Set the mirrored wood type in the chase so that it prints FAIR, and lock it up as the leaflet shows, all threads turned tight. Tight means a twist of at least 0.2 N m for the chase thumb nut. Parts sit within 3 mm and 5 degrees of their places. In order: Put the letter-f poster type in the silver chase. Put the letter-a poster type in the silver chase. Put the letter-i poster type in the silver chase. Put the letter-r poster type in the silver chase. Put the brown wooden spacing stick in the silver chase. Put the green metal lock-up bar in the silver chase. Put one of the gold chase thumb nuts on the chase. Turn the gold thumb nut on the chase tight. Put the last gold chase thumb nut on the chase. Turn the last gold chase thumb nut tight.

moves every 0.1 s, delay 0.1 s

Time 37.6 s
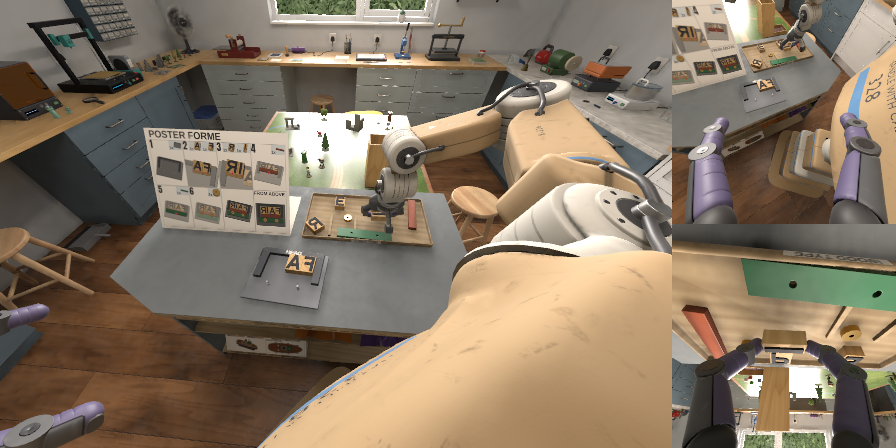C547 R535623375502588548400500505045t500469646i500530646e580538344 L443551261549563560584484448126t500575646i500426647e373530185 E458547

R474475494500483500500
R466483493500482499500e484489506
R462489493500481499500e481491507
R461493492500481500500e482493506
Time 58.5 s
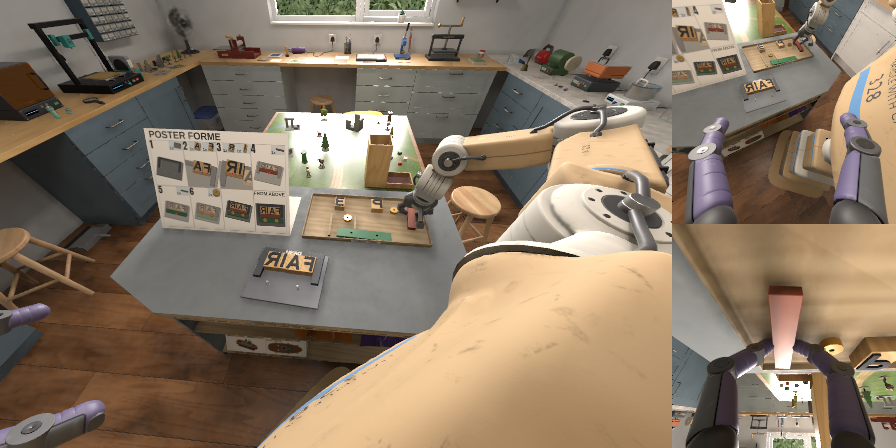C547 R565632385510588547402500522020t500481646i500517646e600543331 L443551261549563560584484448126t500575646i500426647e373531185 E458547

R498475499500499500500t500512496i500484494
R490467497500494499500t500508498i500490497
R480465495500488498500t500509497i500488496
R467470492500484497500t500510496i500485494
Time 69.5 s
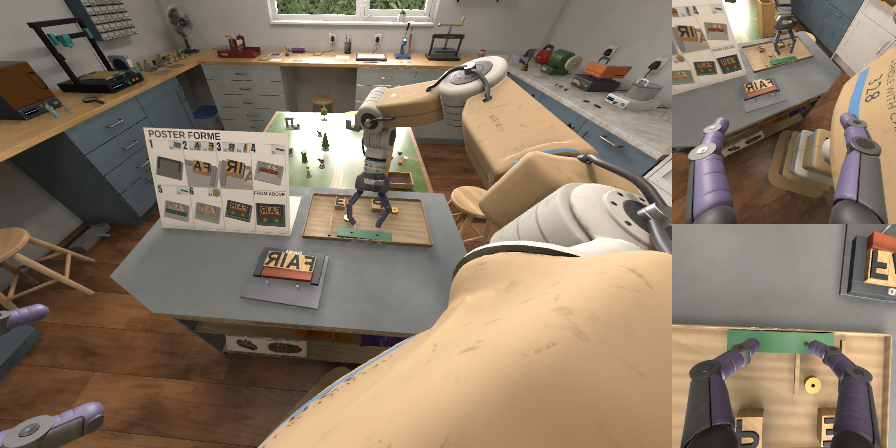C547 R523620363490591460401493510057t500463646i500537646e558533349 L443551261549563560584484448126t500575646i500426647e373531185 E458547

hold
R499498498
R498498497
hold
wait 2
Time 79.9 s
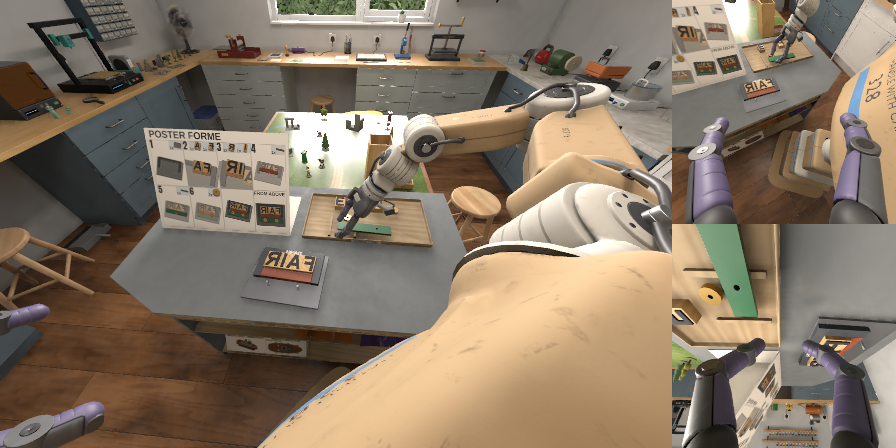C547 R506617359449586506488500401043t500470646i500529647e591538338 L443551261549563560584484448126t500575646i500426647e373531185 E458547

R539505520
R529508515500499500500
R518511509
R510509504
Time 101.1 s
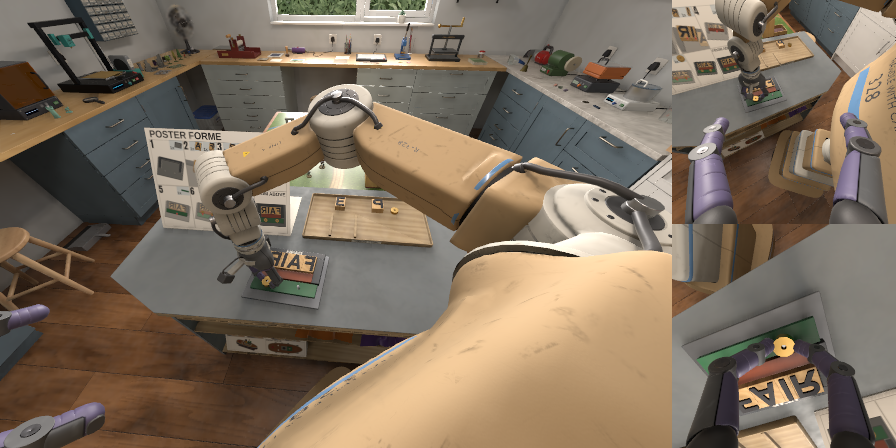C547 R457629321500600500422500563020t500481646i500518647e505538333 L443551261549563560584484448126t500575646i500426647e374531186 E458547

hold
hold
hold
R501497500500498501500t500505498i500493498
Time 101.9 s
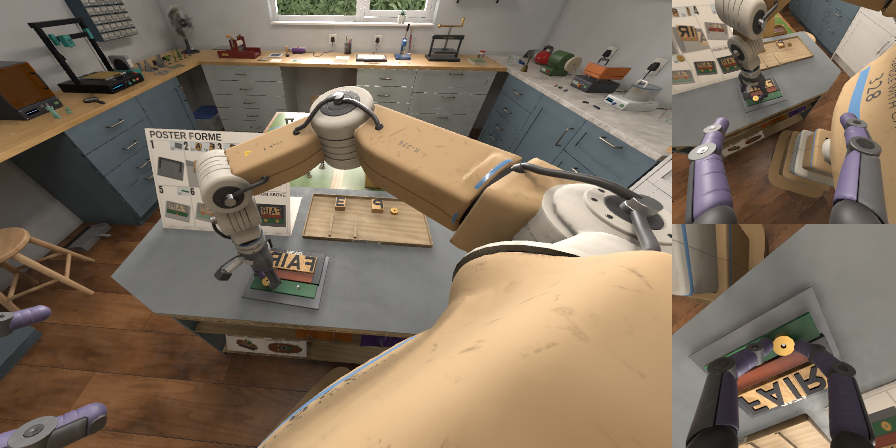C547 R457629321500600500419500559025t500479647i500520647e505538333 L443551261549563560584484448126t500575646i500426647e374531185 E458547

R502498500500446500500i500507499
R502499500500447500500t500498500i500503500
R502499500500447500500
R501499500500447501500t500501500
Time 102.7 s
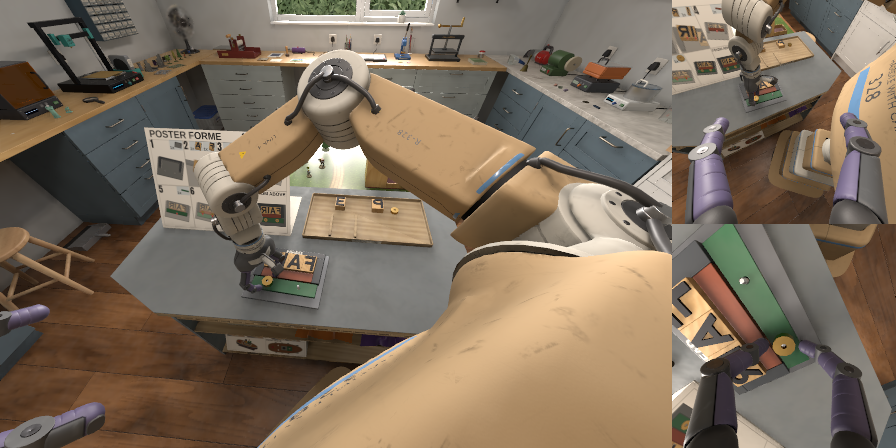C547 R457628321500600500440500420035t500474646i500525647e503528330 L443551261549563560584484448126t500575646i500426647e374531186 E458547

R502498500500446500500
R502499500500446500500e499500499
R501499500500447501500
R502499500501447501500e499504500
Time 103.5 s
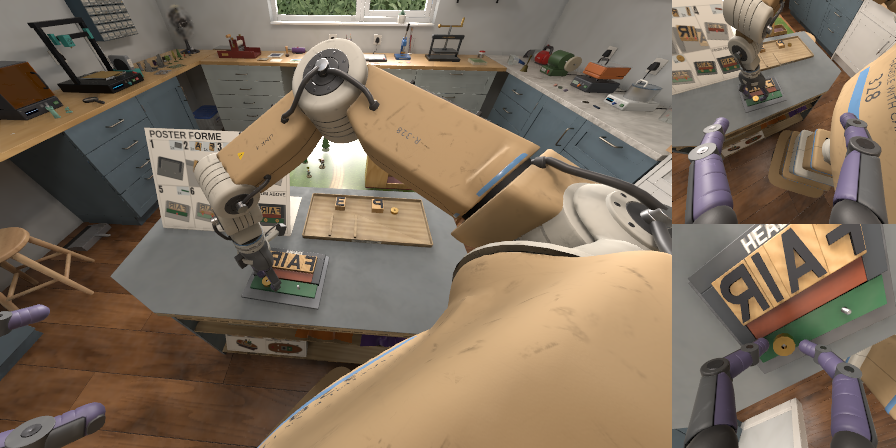C547 R457628322500600500581500441035t500474646i500525647e502525329 L443551261549563560584484448126t500575646i500426647e374531186 E458547

R502499500500448500500e499503500
R502499500500446501500e501504502
R502499500500446501500e500504501
R501498500500447501500e499500499
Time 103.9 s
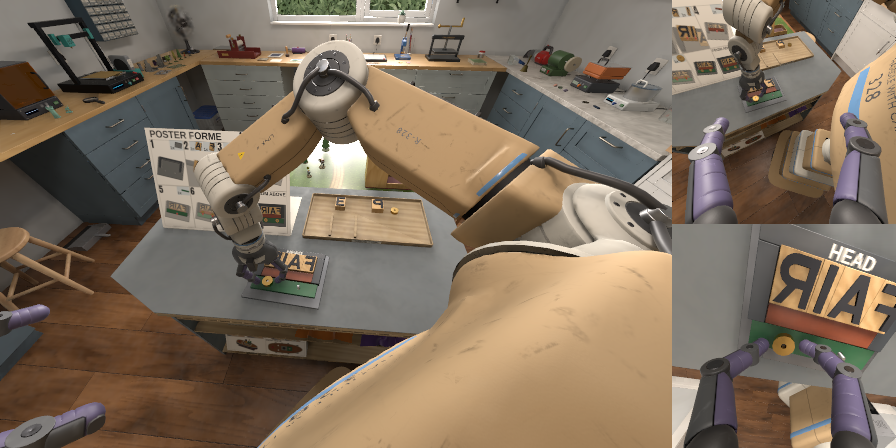C547 R457628321500600499599500515035t500474646i500525647e502526329 L443551261549563560584484448126t500575646i500426647e374531186 E458547

R501498500500446500500e499500499
R502499499501447500500
R502499499501447501500e499500499
R501499500500447501500e500502501
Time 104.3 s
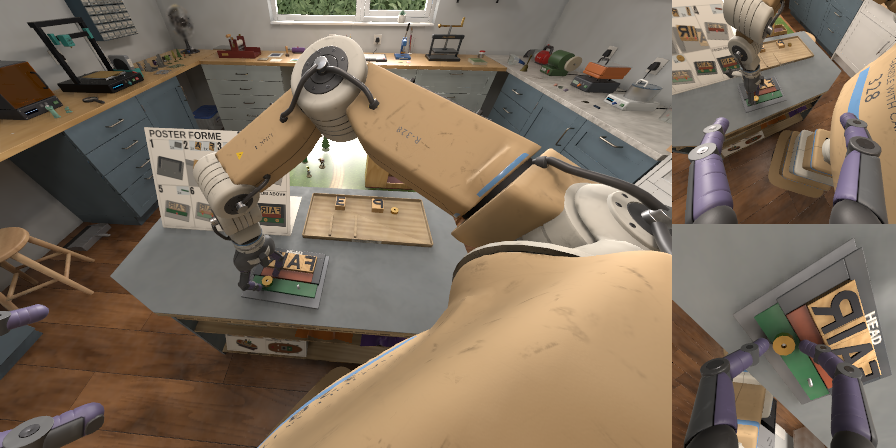C547 R457628321500600500559500581035t500474646i500525647e502525328 L443551261549563560584484448126t500575646i500426647e374531186 E458547

R501499500500447500500e499503500
R502499500500447500500
R502499500500451500500
R501498500500469500500
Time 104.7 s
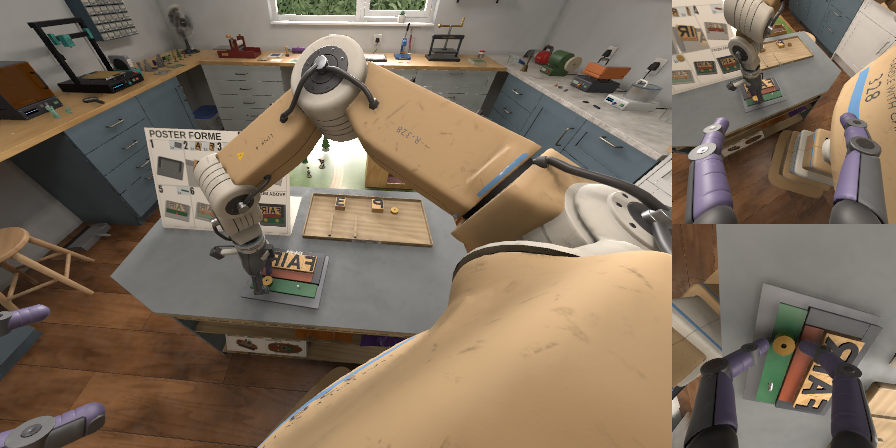C547 R457628321500600500485500599035t500474646i500525647e502525328 L443551261549563560584484448126t500575646i500426647e374531186 E458547

R501498500500488500500
R502499500
hold
Rt500505500i500495500
R502499499500502500500
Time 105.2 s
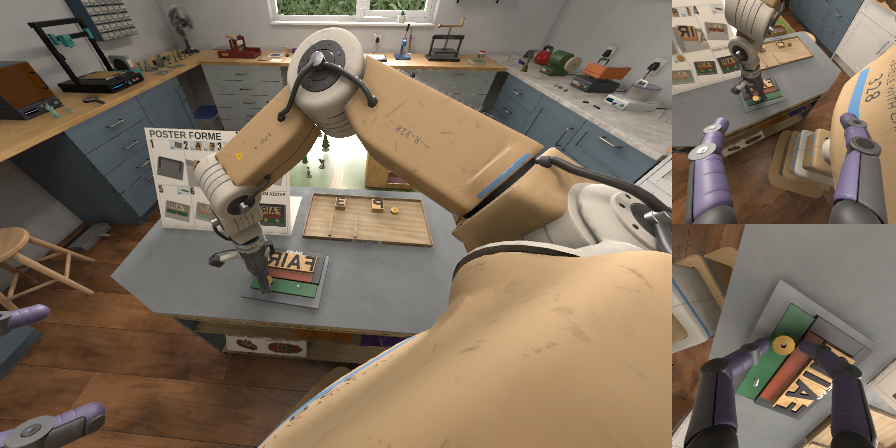C547 R457628322500600500467500594035t500474646i500525647e501523327 L443551261549563560584484448126t500575646i500426647e374531186 E458547

R502500499500504500500t500505500i500494500
R502500500500504500500t500505500i500494500
R501499500500507500500t500505500i500499500
R501499500500525500500t500503499i500495498
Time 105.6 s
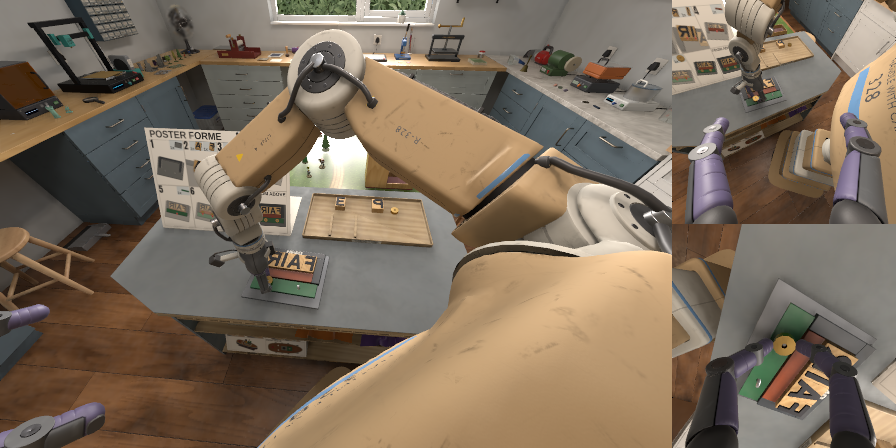C547 R457628321500600500471500596025t500480646i500521647e501523327 L443551261549563560584484448126t500575646i500426647e374531186 E458547

R501499500500543501500t500506497i500489496
R501499500500552501500t500510496i500484494
R502499500500553500500i500486495
R502499500500555500500t500510497i500486495
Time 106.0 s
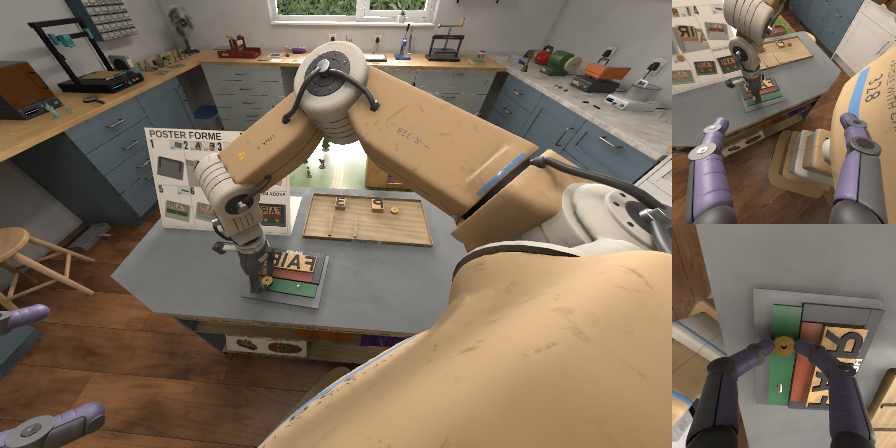C547 R457628321499600500522500598021t500481646i500518646e503527330 L443551261549563560584484448126t500575646i500426647e374531186 E458547

R502498499500553500500
R502498500500554500500
R502499500500553500500t500510496
R502499500500553500500
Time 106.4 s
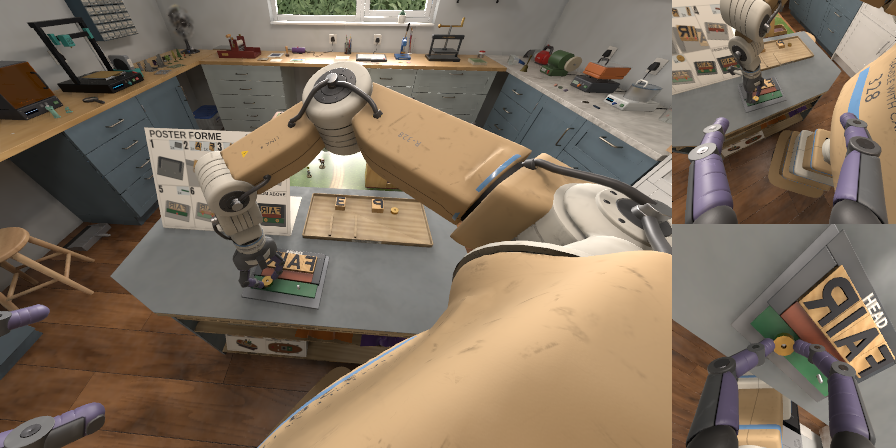C547 R457628321499600500586501552020t500481646i500518646e504532332 L443551261549563560584484448126t500575646i500426647e374531186 E458547

R502499500500553500500
R502499500499554500500e500505501
R502498500500554500500
R502498499500555500500e498499499
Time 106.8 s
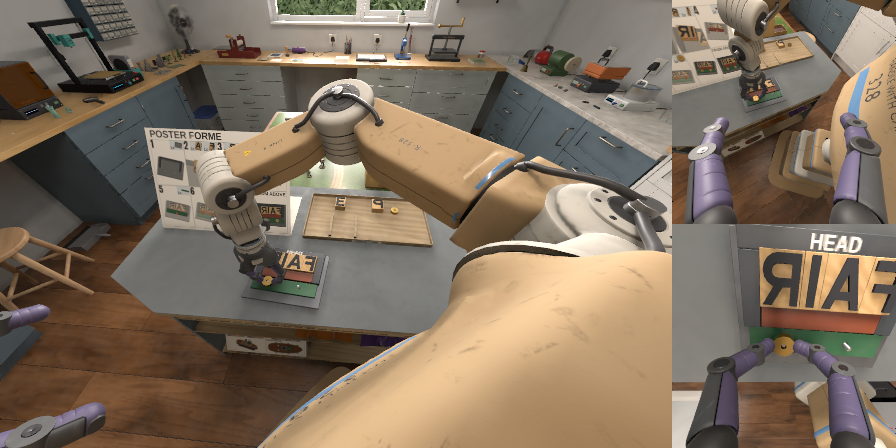C547 R457629321499600500597501476020t500481646i500518646e505536333 L443551261549563560584484448126t500575646i500426647e374531186 E458547

R502499499500554500500
R502498500500553500500e498498499
R502498500499554500500e499498499
R502498500499554500500e498498499
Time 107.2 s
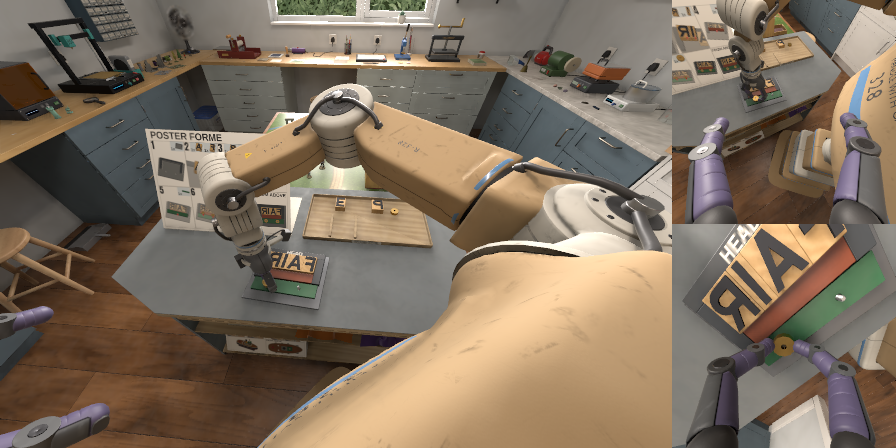C547 R457629321499600500551500414020t500481646i500518646e505537333 L443552261549563560584484448126t500575646i500426647e374531185 E458547

R502499500500554500500
R502499500500554500500e499500499
R502498500500554500500e498497500
R502498499500553500500
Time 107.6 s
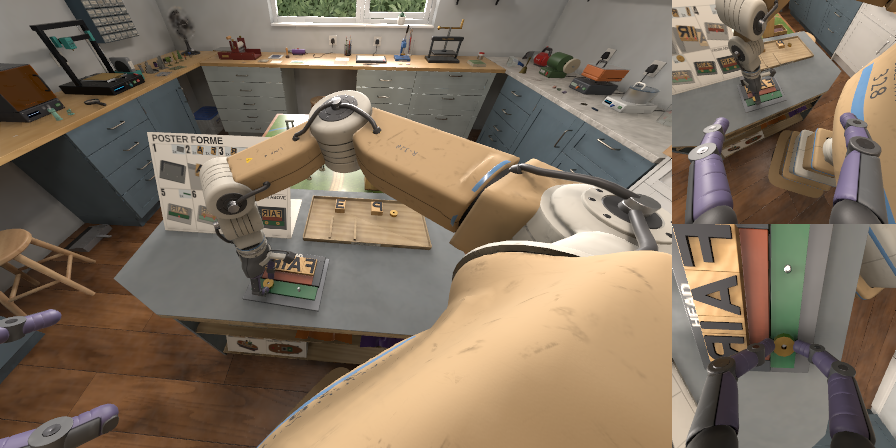C546 R457631322499600500474500403020t500482646i500518646e505538333 L443553261549563560584484448126t500575646i500426647e374532185 E458547

R501498499499554500500e499503500
R501498500499554500500e498499499
R502498500500553500500e498497499
R502498500500554500500
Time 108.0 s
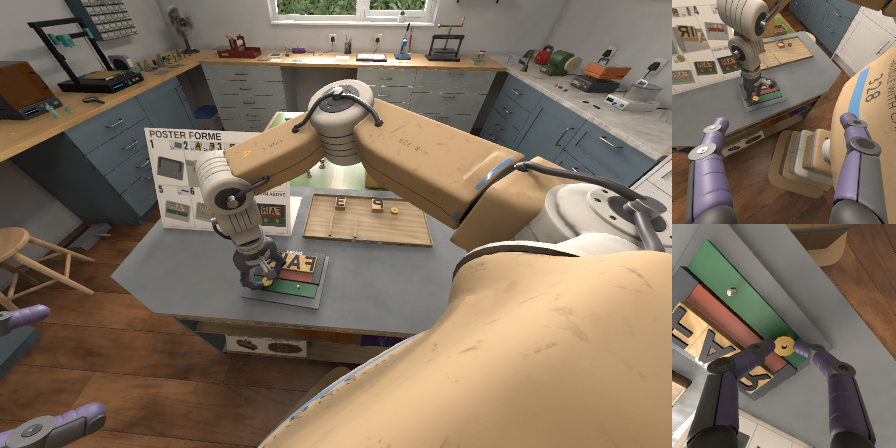C547 R457628321500600500413500450020t500482646i500518646e505536333 L443551261549563560584484448126t500575646i500426647e374531185 E458547

R502498500500553500500e499501500
R502498500500554500500e499501499
R502498500500555500500
R502498500499554500500
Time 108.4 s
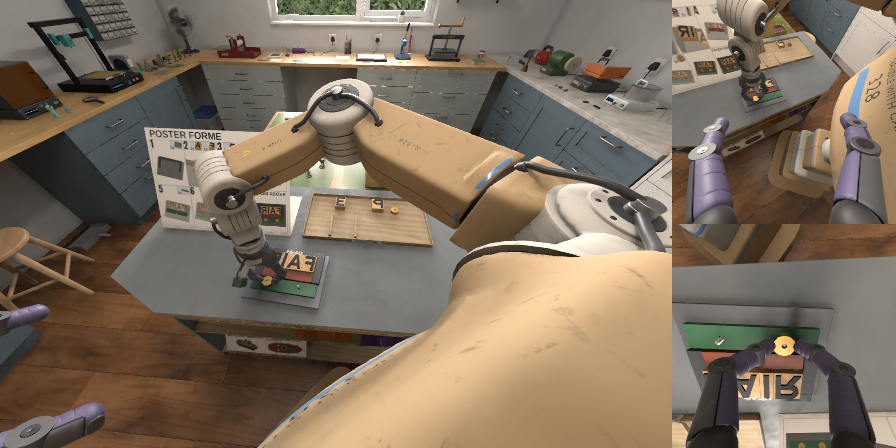C547 R457628321500600500404500527020t500482646i500518646e505536333 L443551261549563560584484448126t500575646i500426647e374531185 E458547

R502498500500550500500e499505500
R502498500500532500500
hold
hold
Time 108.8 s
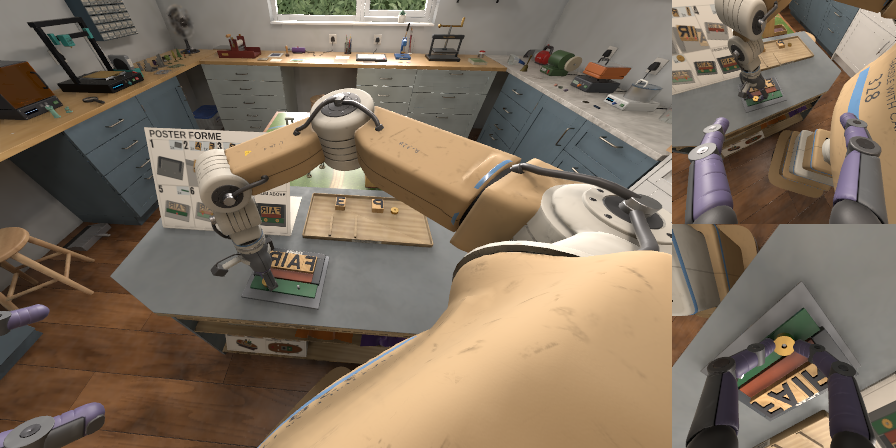C547 R457628321500600500441500581020t500482646i500518646e505539333 L443551261549563560584484448126t500575646i500426647e374531185 E458547

hold
R502498500500499500500t500505499i500493498
R502498500500494500500t500501500i500499500
R502498500500475500500t500498500i500502500
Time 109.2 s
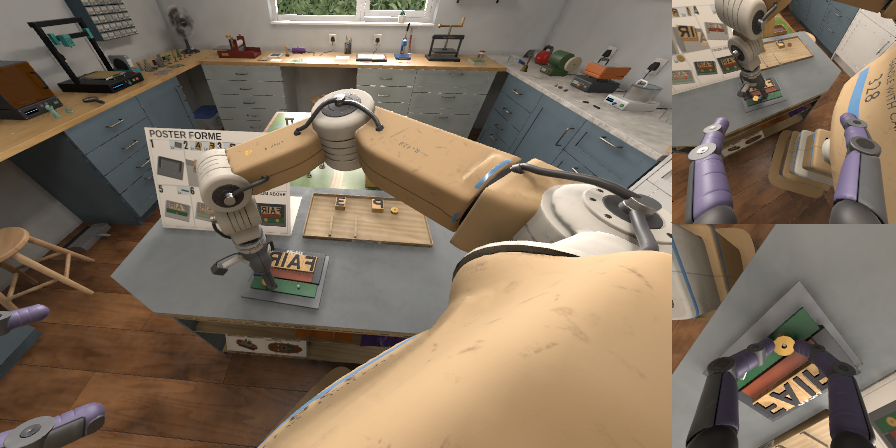C547 R457628321500600500441500581021t500481646i500519647e506539334 L443551261549563560584484448126t500575646i500426647e374531186 E458547

R502499500500457501500t500496500i500504500e498490498
R501499499500448501500t500494499i500505499
R501499499500445500500t500495500i500505500
R501500499500446500500i500503500
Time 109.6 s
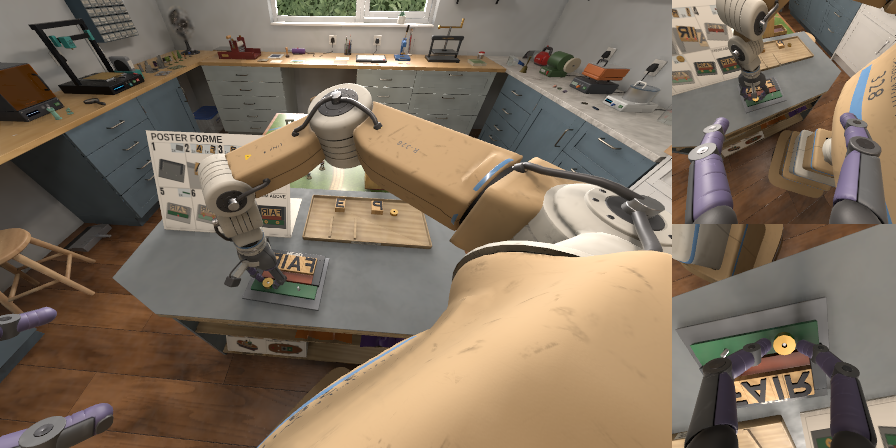C547 R457630321500600500405500531031t500476646i500523646e505537333 L443553261549563560584484448126t500575646i500426647e374532185 E458547

R501498500500446501500
R502498500500446501500e498487496
R502498500500445500500
R502498500501445500500
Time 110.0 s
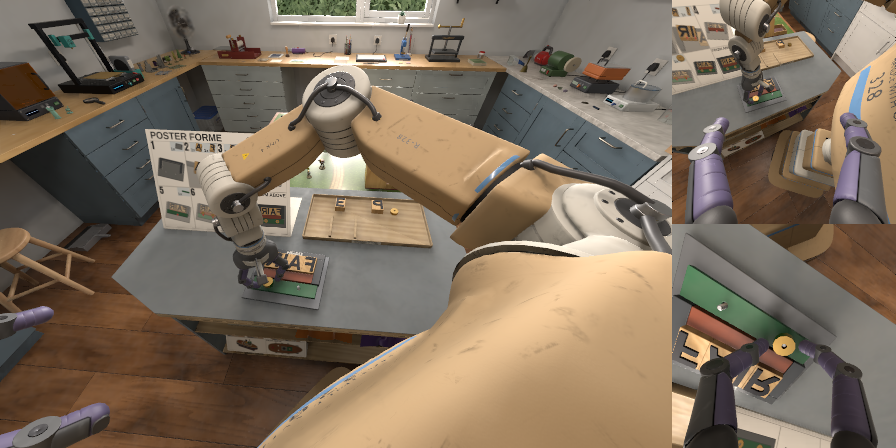C547 R457629321500600500411499454035t500474646i500525647e504531332 L443551261549563560584484448126t500575646i500426647e374530185 E458547

R501498500500446500500
R502499499500447500500
R501499499500446500500
R501499500500445501500e498499498
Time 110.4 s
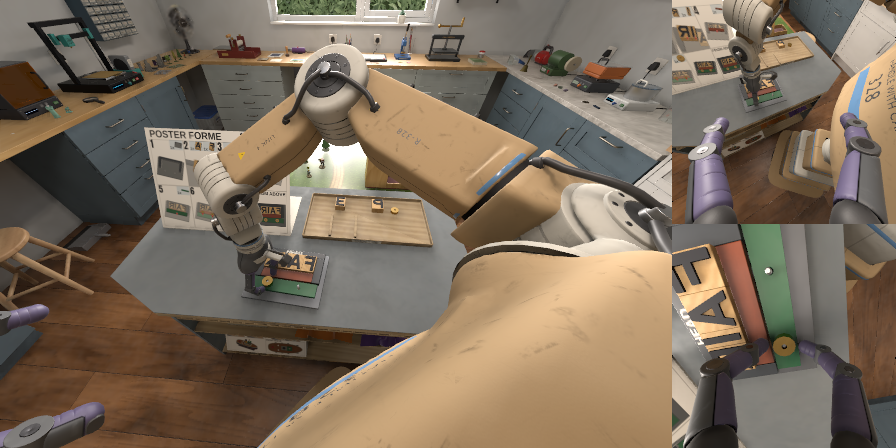C547 R457628321500600500471500404035t500474646i500525647e502527329 L443551261549563560584484448126t500575646i500426647e374531186 E458547

R501499500500446501500e500503501
R502499500500447500500e500503501
R502499499500446500500
R502498499500445500500e498500498
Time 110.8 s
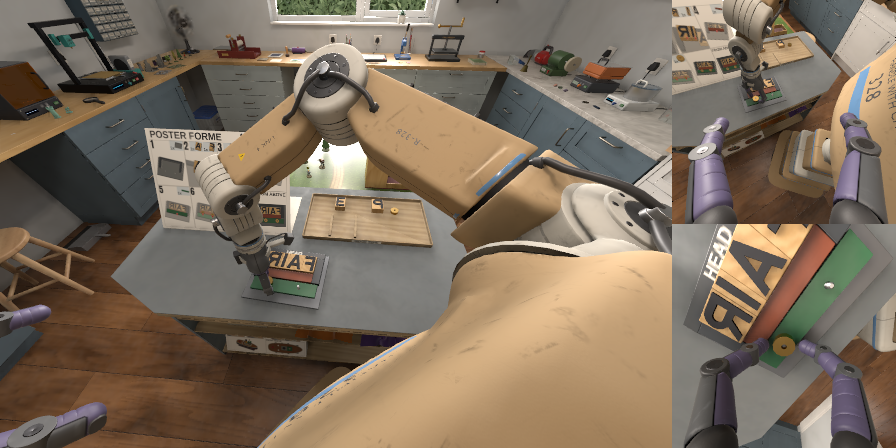C547 R457629321500600500548500412035t500474646i500525647e502527329 L443551261549563560584484448126t500575646i500426647e374531185 E458547

R501498500500445501500e500501500
R501499500500446501500e499501499
R502499500501446500500e499500499
R502498500501446500500e499503500
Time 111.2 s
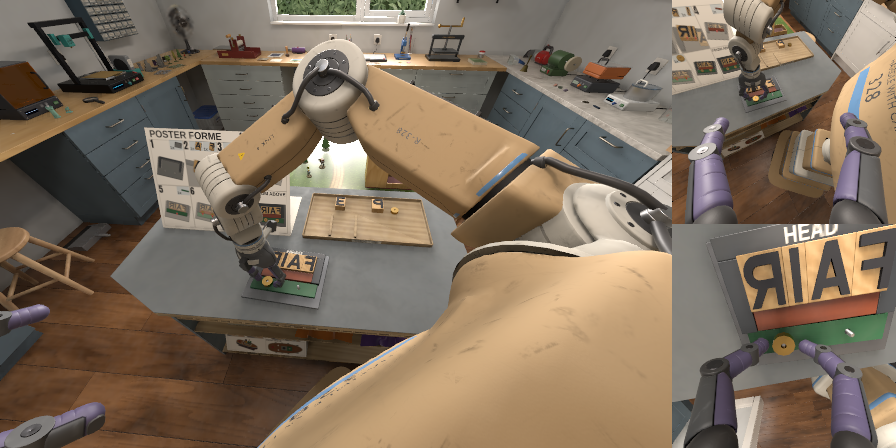C547 R457628321500600499597500474035t500474646i500525647e502526329 L443551261549563560584484448126t500575646i500426647e374531185 E458547

R502499500500446500500
R501499500500446501500e499501499
R501499500500445501500e500501500
R502499500500446500500e500503501
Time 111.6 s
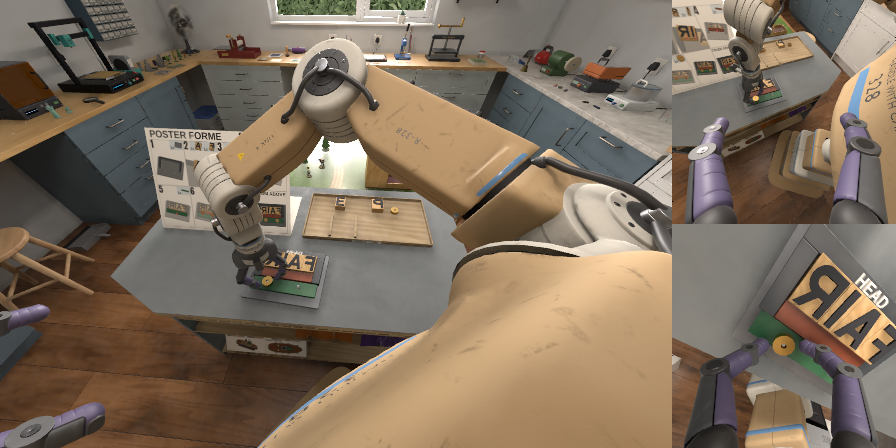C547 R457628321500600500586500551035t500474646i500525647e502525329 L443551261549563560584484448126t500575646i500426647e374531186 E458547

R502498500500447500500e499502500
R501499500500446500500e499503500
R501499499500446501500
R501499499500446501500
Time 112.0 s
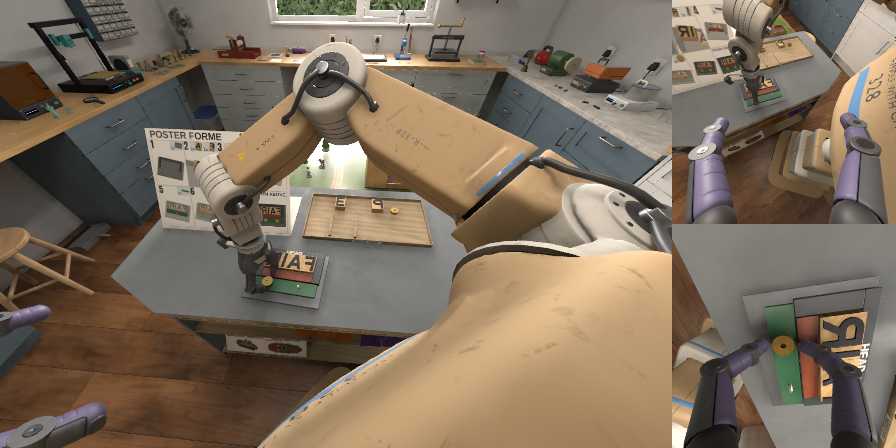C547 R457629321500600500524500597035t500474646i500525647e502526329 L443551261549563560584484448126t500575646i500426647e374531185 E458547

R502498500500450500500
R502499500500467500500
hold
hold
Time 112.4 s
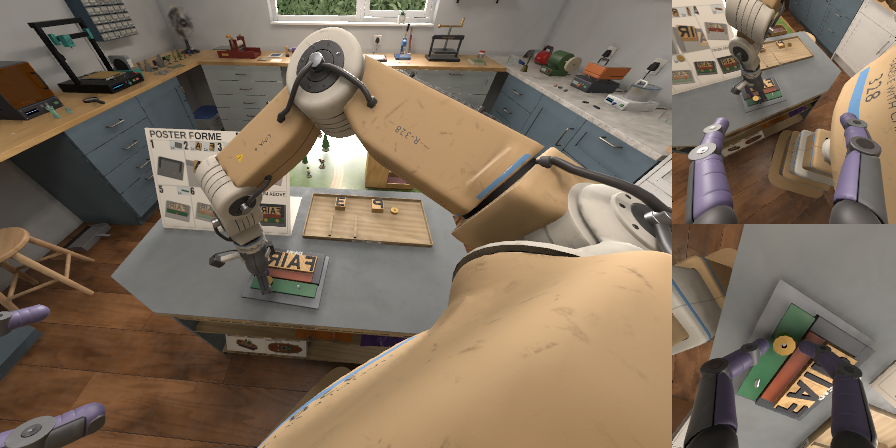C547 R457628321500600500467500594035t500474646i500525647e501523327 L443551261549563560584484448126t500575646i500426647e374531186 E458547

hold
R501498500500502500500t500505500i500495500
R501498500501503500500
R501499499501504500500t500505500i500495500
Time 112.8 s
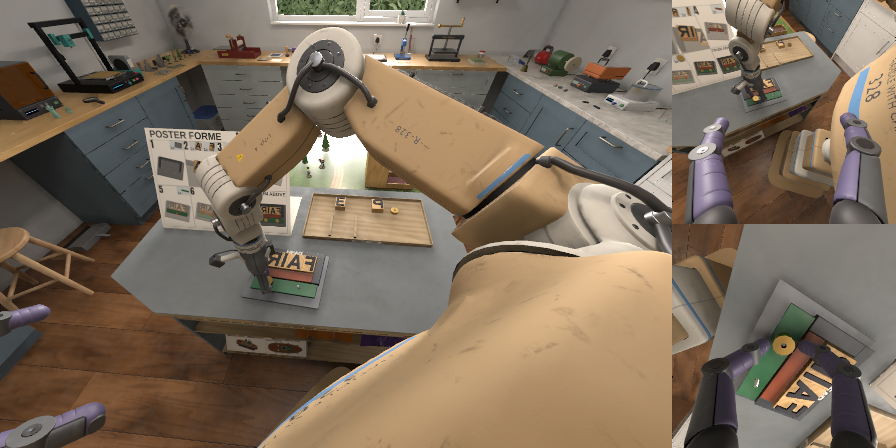C547 R457628321500600500468500595030t500477646i500523647e501523327 L443551261549563560584484448126t500575646i500426647e374531186 E458547

R502499499500508500500t500505500i500495500
R502499500500525500500t500505500i500495500
R501499500500542500500t500502499i500496499
R501499500500552500500t500506497i500490496
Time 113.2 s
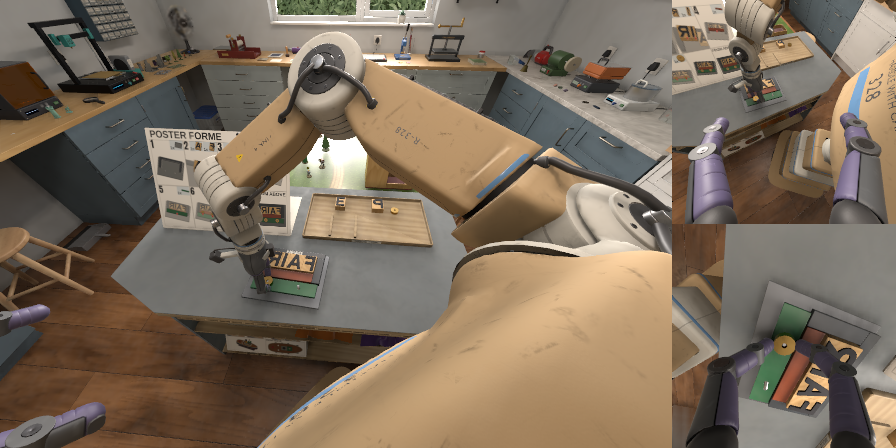C547 R457628321500600500493500600024t500480647i500520647e501524328 L443551261549563560584484448126t500575646i500426647e374531186 E458547

R502499500500555500500t500509496i500485494
R502498500500554500500
R501498500500554500500t500509497i500486495
R502498500500553500500
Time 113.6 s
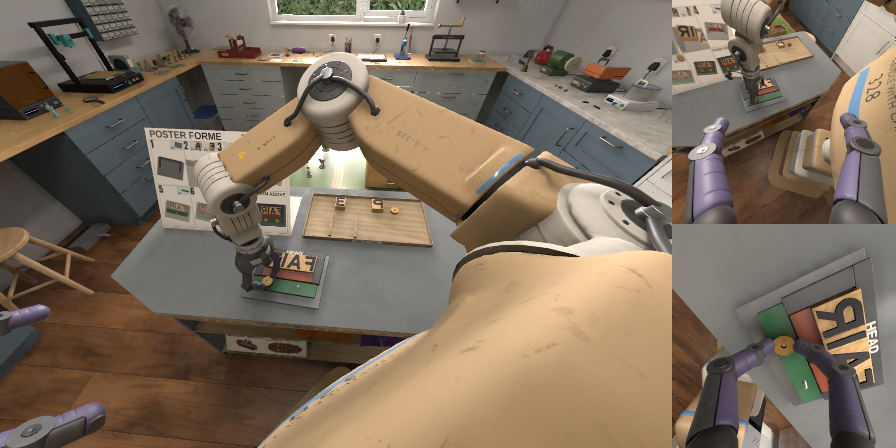C547 R457628321500600500566500575020t500481646i500518646e503529330 L443551261549563560584484448126t500575646i500426647e374531185 E458547

R502498500501553501500
R501498500501554500500
R501498499500553500500
R501498500500554500500e499507502
